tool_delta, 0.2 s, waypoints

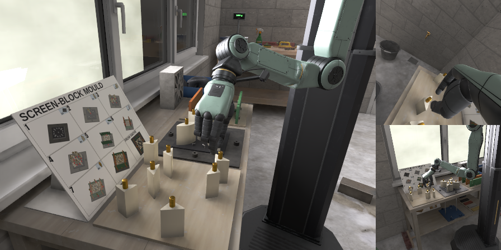R 81 306 582, -2 100 -2, -45 -3 -89, 10, tips 20 36 148, 21 77 150, 8 53 89, -13 48 79. Base. Camera 466, 1 40 92, 100 -2 0

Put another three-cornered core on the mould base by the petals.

R503510501499500496500t500500500i500500500m500500500r500500500 B500500500
